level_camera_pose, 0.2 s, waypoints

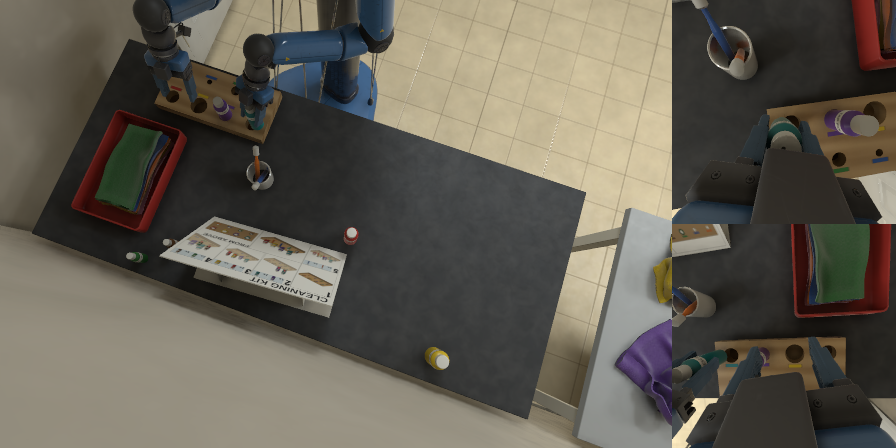R -428 993 538, -7 93 -35, -98 0 21, 68. L -245 1072 506, -25 91 -34, -79 1 61, 41. Base. Camera 1188, 0 98 18, 100 0 0
R393748385493593465402500521068 L439768377475591466421501561041 B500500500

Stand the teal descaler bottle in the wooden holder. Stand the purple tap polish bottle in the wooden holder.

R389748383493593465402500521068 L435769378474591466421500561031
